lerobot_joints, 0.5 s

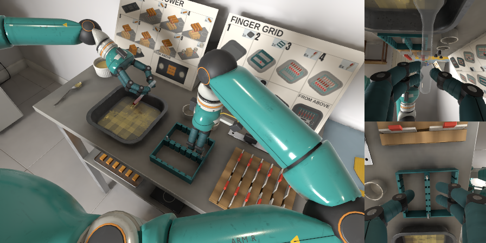R joints 128 101 -74 123 115 -98 -113, 400 -305 113, 0 1 -100, -97 24 0, 33, tips 0 -26 146, 12 24 147, -12 24 147. L joints 131 52 -93 84 -14 50 14, 523 -98 137, -23 -85 -47, 96 -27 1, 12, tips 0 16 145, 12 -13 145, -12 -13 146. Torso joints 340. Camera 68 -328 594, 61 15 -78, 29 -96 4
{"right_j1.pos": 128.1, "right_j2.pos": 101.3, "right_j3.pos": -73.5, "right_j4.pos": 123.4, "right_j5.pos": 115.0, "right_j6.pos": -98.2, "right_j7.pos": -112.7, "right_grip.pos": 26, "right_thumb_x.pos": 0.0, "right_thumb_y.pos": -25.7, "right_thumb_z.pos": 145.6, "right_index_x.pos": 11.5, "right_index_y.pos": 24.1, "right_index_z.pos": 146.7, "right_middle_x.pos": -11.5, "right_middle_y.pos": 24.1, "right_middle_z.pos": 146.7, "left_j1.pos": 130.6, "left_j2.pos": 52.5, "left_j3.pos": -92.6, "left_j4.pos": 83.7, "left_j5.pos": -13.9, "left_j6.pos": 50.0, "left_j7.pos": 14.2, "left_grip.pos": 9, "left_thumb_x.pos": 0.0, "left_thumb_y.pos": 15.8, "left_thumb_z.pos": 144.8, "left_index_x.pos": 11.5, "left_index_y.pos": -12.8, "left_index_z.pos": 145.4, "left_middle_x.pos": -11.5, "left_middle_y.pos": -13.1, "left_middle_z.pos": 146.0, "t1.pos": 340.2}

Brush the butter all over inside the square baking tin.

{"right_j1.pos": 128.1, "right_j2.pos": 101.3, "right_j3.pos": -73.5, "right_j4.pos": 123.4, "right_j5.pos": 115.0, "right_j6.pos": -98.2, "right_j7.pos": -112.7, "right_grip.pos": 26, "right_thumb_x.pos": 0.0, "right_thumb_y.pos": -25.6, "right_thumb_z.pos": 145.6, "right_index_x.pos": 11.5, "right_index_y.pos": 24.5, "right_index_z.pos": 146.8, "right_middle_x.pos": -11.5, "right_middle_y.pos": 24.5, "right_middle_z.pos": 146.8, "left_j1.pos": 130.4, "left_j2.pos": 58.7, "left_j3.pos": -93.7, "left_j4.pos": 87.8, "left_j5.pos": -12.8, "left_j6.pos": 51.4, "left_j7.pos": 11.9, "left_grip.pos": 0, "left_thumb_x.pos": 0.0, "left_thumb_y.pos": -10.7, "left_thumb_z.pos": 131.4, "left_index_x.pos": 11.5, "left_index_y.pos": 9.3, "left_index_z.pos": 134.9, "left_middle_x.pos": -11.5, "left_middle_y.pos": 12.6, "left_middle_z.pos": 132.2, "t1.pos": 340.0}
